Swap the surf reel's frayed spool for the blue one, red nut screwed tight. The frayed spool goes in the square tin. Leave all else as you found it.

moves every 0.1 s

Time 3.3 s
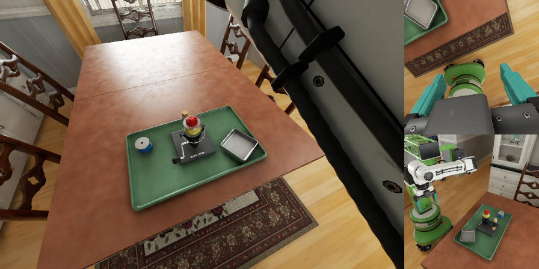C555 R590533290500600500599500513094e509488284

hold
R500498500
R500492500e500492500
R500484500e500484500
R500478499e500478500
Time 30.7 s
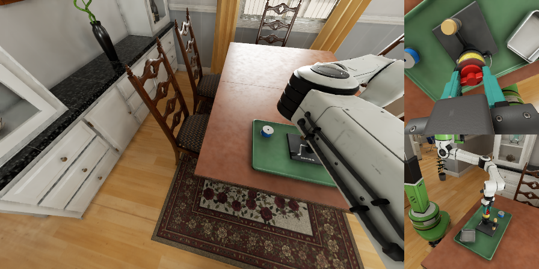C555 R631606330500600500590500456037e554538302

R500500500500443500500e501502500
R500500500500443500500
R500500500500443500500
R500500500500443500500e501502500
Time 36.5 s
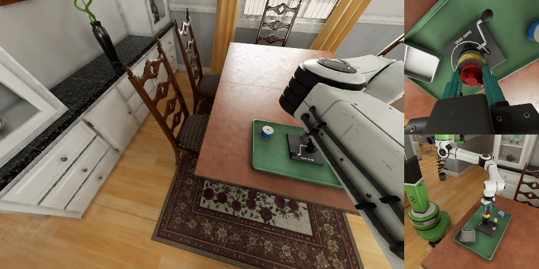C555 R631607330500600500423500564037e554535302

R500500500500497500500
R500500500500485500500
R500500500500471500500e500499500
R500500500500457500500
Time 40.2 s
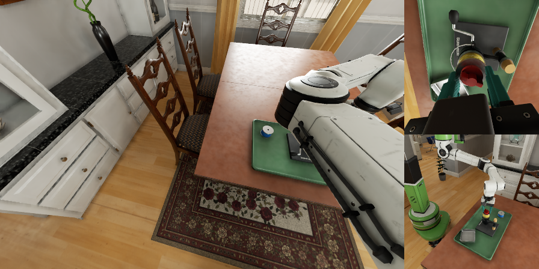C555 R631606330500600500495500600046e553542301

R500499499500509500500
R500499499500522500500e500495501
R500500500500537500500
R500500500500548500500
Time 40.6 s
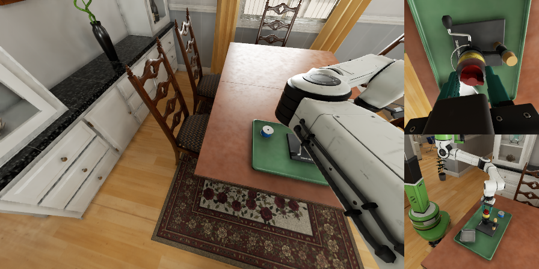C555 R631606330500600500524500597046e553541302

R500500500500555500500e500495501
R500499500500557500500
R500499500500557500500
R500500500500557501500e500496500
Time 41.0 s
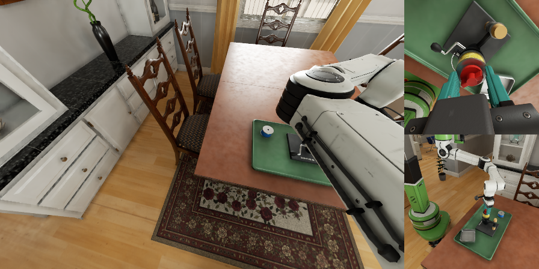C555 R631606330500600500581500558046e554540302

R500500500500557501500
R500499500500557500500e501495501
R500500499500556500500
R500500500500556500500
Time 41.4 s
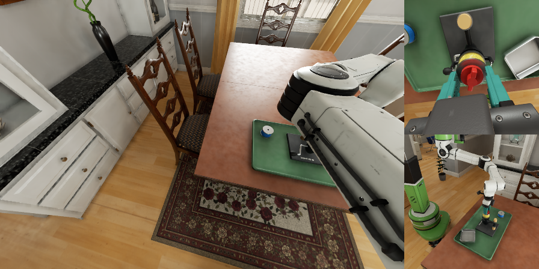C555 R631606330500600500598500480046e554538302

R500500500500557500500e501496501
R500500500500557500500
R500499499500557500500
R500499499500557500500e499498500
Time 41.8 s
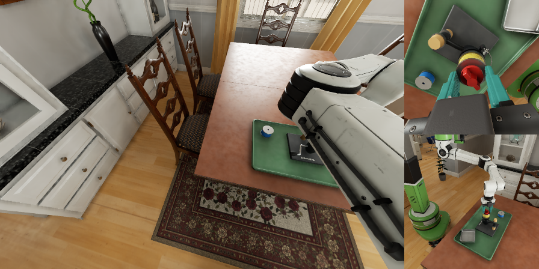C555 R631606330500600500552500414046e554537302

R500499500500557500500
R500499500500557500500e502496501
R500500500500557500500
R500500500500557500500e499496500
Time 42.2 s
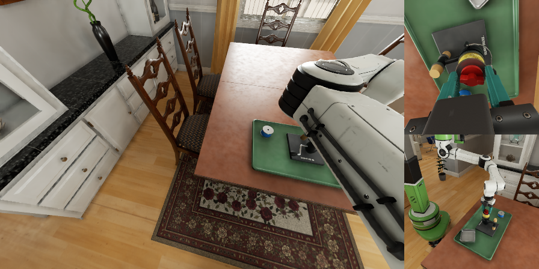C555 R631606330500600500462500408046e554536302

R500500500500557500500
R500500500500557500500
R500500500500557500500e499498500
R500499500500557500500
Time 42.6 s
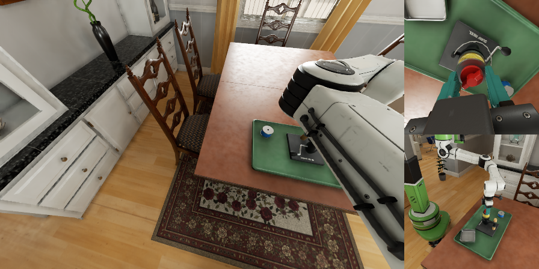C555 R631606330500600500406500466046e554536302

R500499499500557500500
R500500499500556500500e499497500
R500500500500551500500
R500499500500542500500
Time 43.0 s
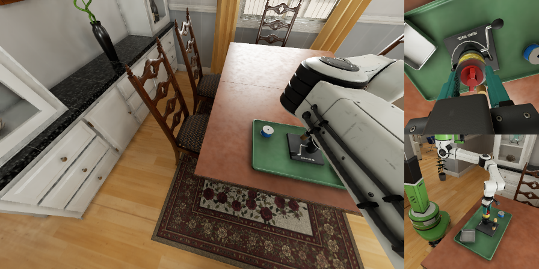C555 R631606330500600500406500535046e554535302

R500500500500528500500
hold
R500499500500503500500
R500499500
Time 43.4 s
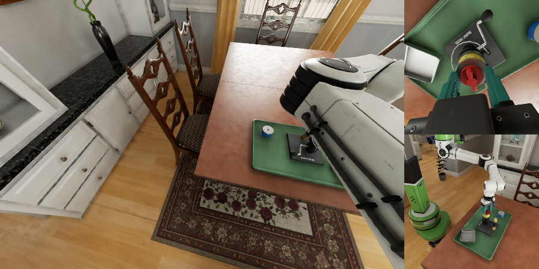C555 R631606330500600500423500564046e554535302

hold
R500500500500499500481
hold
hold
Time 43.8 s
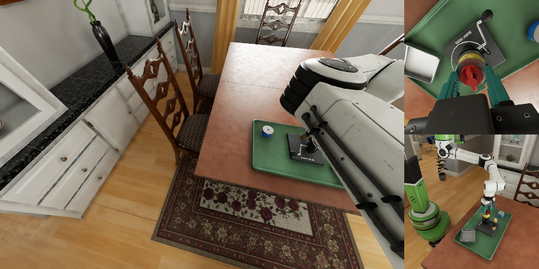C555 R631606330500600500423500564046e554535302

hold
hold
hold
R500499500500497500500
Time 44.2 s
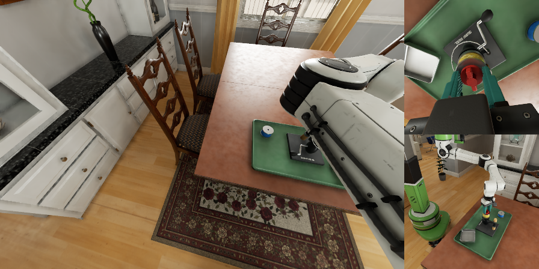C555 R631606330500600500423500564037e554535302

R500499500500485500500e499497500
R500499500500471500500
R500499500500457500500
R500499500500448500500e500500500
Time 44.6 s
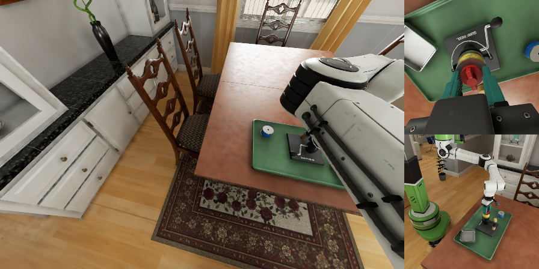C555 R631606330500600500405500530037e554535302

R500499500500444500500
R500499500501443500500
R500499500500443500500e499499500
R500499500500443500500
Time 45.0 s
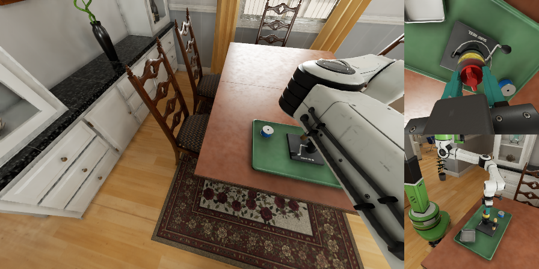C555 R631606330500600500413500451037e554535302

R500499500500443500500
R500499500500443500500
R500498500500443500500e500500500
R500498500500443500500
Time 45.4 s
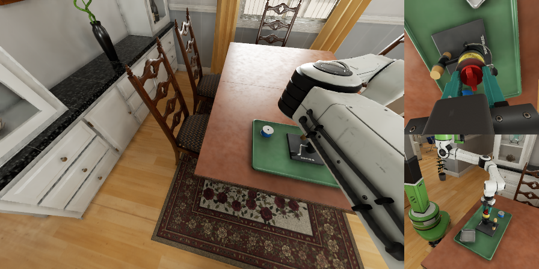C555 R631606330500600500477500403037e554536302

R500498500500443500500
R500498500500443500500e500500500
R500498500500443500500
R500498500500443500500
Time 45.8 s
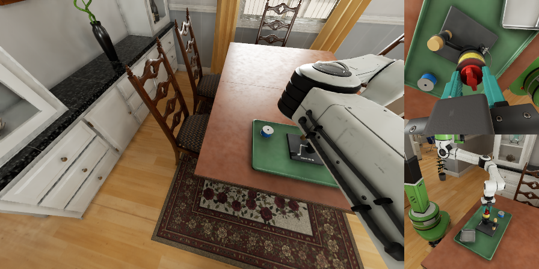C555 R631606330500600500556500417037e554537302

R500498500500443500500e500501500
R500498500500443500500
R500498500500443500500e500500500
R500498500500443500500
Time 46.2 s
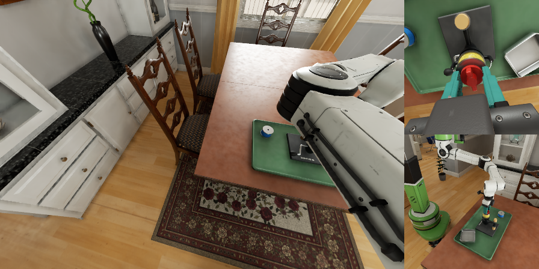C555 R631606330500600500597500475037e554538302

R500498500500443500500
R500498500500443500500e500501500
R500497500500443500500
R500497500500443500500
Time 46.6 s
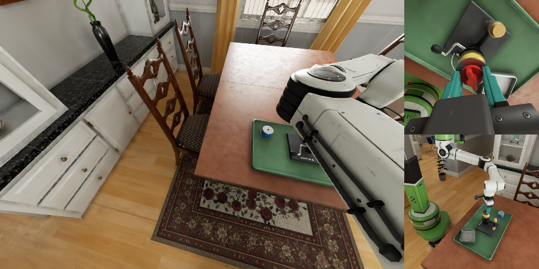C555 R631606330500600500578500563037e553539302

R500497500500443500500e500501500
R500497500500445500500
R500497500500453500500
R500497500500464500500
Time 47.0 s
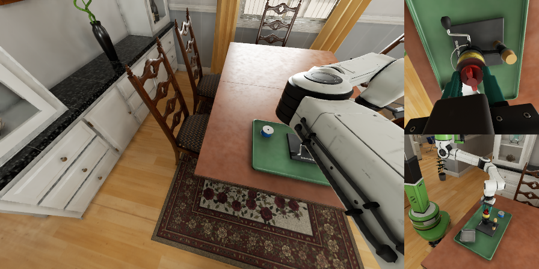C555 R631605330500600500512500599037e554541302

R499501499500480500500e499500500
hold
hold
hold
hold
